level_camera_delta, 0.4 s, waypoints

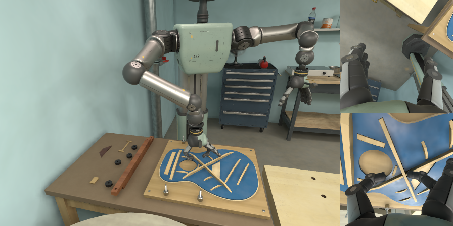R 123 611 809, 9 100 0, 98 -8 17, 44, tips 0 -31 129, 23 102 129, 0 30 131, -23 103 129. L 644 394 983, 0 100 1, -98 1 -17, 126, tips 0 76 145, 23 -74 147, 0 -74 147, -23 -74 147. Base. Camera 670, -1 41 91, 100 3 0

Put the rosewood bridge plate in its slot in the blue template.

R404500529500443502501t500500500i500500500m500500500r500500500 L500500500500500500500 B500500500
